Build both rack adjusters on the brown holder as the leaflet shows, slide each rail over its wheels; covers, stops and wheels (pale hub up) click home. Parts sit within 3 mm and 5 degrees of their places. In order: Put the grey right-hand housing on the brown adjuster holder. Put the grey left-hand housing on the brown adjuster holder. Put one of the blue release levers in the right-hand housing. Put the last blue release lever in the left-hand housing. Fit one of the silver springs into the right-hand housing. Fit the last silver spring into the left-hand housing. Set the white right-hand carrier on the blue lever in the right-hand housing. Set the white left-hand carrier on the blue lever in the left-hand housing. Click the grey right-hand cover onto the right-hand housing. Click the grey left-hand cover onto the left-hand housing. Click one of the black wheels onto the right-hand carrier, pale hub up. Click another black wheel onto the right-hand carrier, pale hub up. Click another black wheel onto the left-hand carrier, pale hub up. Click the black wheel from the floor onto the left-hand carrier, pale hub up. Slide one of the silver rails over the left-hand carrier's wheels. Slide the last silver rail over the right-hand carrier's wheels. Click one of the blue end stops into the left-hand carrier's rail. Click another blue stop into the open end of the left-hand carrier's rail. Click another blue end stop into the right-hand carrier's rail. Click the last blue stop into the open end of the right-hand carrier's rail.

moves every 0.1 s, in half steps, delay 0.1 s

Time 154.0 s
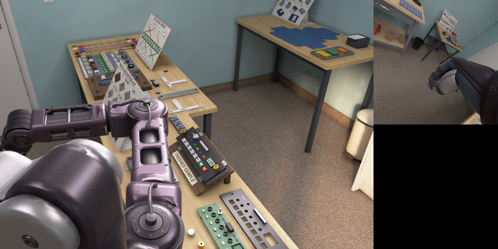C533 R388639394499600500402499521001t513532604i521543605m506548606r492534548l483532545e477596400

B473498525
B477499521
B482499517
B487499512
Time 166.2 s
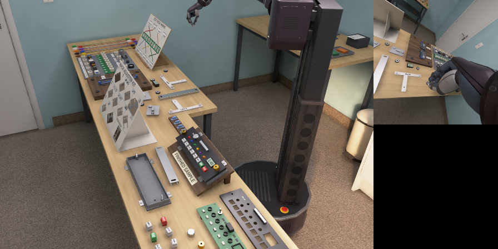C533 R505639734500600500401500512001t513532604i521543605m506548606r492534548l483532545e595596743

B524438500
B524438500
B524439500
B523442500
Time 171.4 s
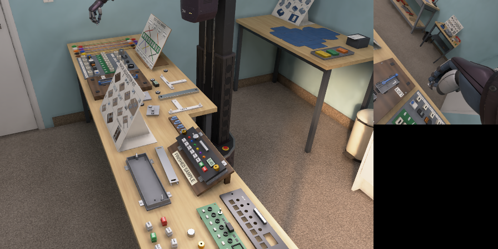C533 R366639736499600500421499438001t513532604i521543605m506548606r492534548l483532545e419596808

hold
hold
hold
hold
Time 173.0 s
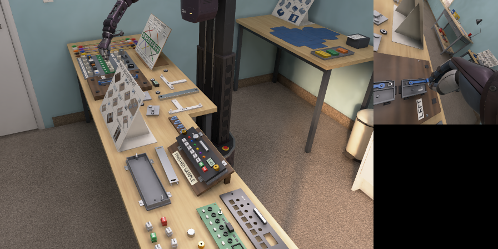C533 R378695716499600495476495403001t513532604i521543605m506548606r492534548l483532545e412617790

R518592476497476503500
R514578484497484503500
R509558493499492502500
R505540496
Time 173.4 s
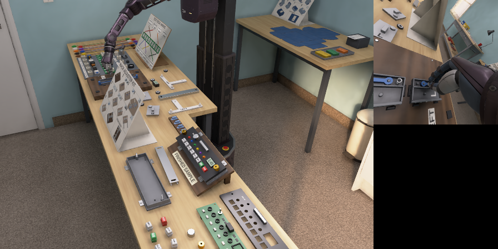C533 R381712713499600494488494401001t513532604i521543605m506548606r492534548l483532545e416632782

R504520499
hold
hold
hold
hold
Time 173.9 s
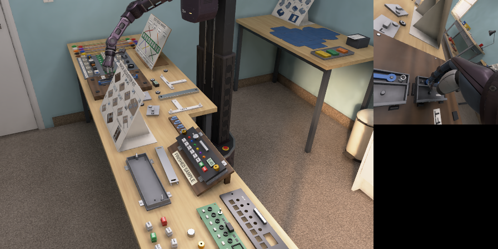C533 R381714713499600494489494401001t513532604i521543605m506548606r492534548l483532545e416634781

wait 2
R517500495
R531500491502500499500
R525504493
R512506497
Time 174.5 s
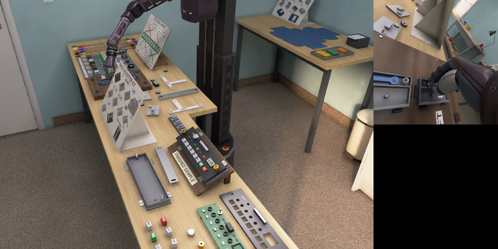C533 R385715712499600494489494401001t513532604i521543605m506548606r492534548l483532545e416633781

hold
R502502499
hold
hold
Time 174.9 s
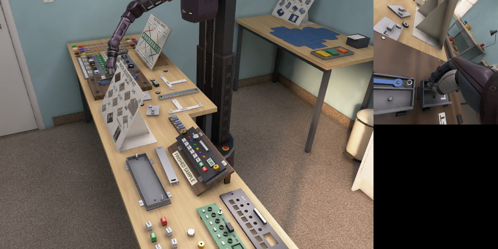C533 R385716712499600494488494401001t513532604i521543605m506548606r492534548l483532545e416634781

hold
R504502499
R504506499
R502508499
R502506499
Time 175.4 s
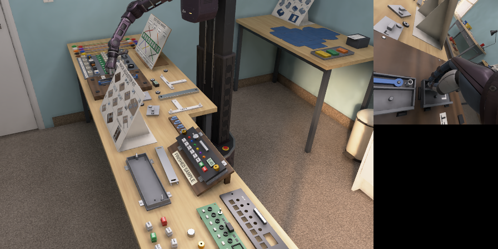C533 R385717712499600495488494401001t513532604i521543605m506548606r492534548l483532545e417634781

R502506499
R502506499
R502504499
hold
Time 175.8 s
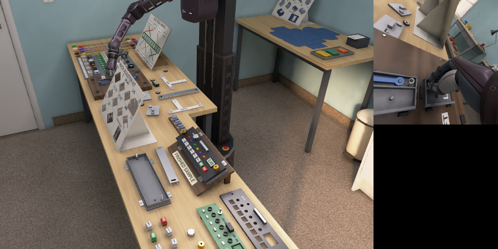C533 R385718712499600494489494401001t513532604i521543605m506548606r492534548l483532545e417636780

hold
Rt501506498i499497499m500497499l499500500
Rt500502500i500499500m500499500l499500500
Rt500499500i500501500m500501500l501500500
Rt500497500i500503500m500503500l501500500
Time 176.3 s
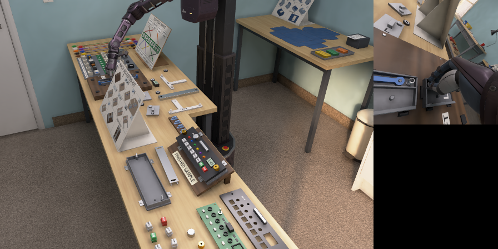C533 R385719712499600495489494401002t513531604i521544606m506548606r492534548l482532545e417636780

Rt500495500i500505500m500505500
Rt500493500i500510500m500505499r500500502l500500501
Rt500496500i499508499r499501504l500501503
Rt500499501i499504500m500501500r500499505
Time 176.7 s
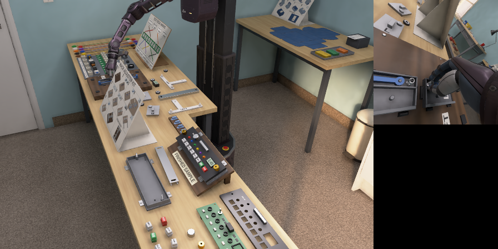C533 R385719712499600494489494401015t512525604i521552605m506554605r492534549l483532546e417636780

Rt500501500r500499504l500500502
R502494499l500500501
R502486499r500500502l500500501
R502476499e490476507
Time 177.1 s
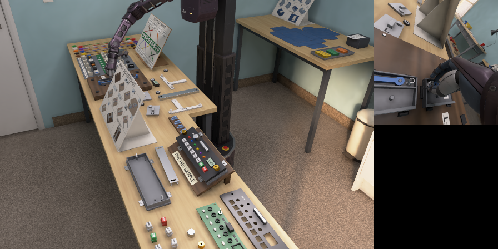C533 R385718712499600494488494401016t512525604i520554606m506554606r492533554l482532548e417636780

R502466499l500500501
R504460499
R504462501
R504468499
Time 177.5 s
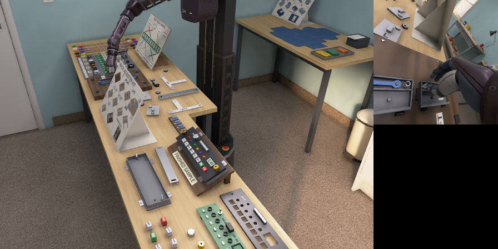C533 R385711712499600494488494401016t512525604i520554606m506554606r492534555l482532550e414629783

R502476499
hold
hold
hold
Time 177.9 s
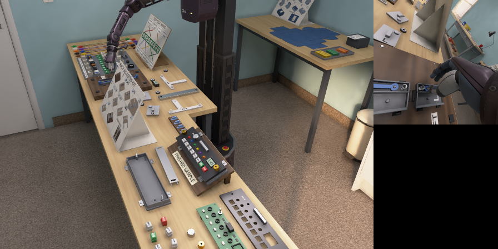C533 R385707712499600494488494401016t512525604i520554606m506554606r492534555l482532550e414626784

hold
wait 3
R513494503500492500500t500491501i500509500m500509500
R526492505500480500500
R542494509500468500500t500492500
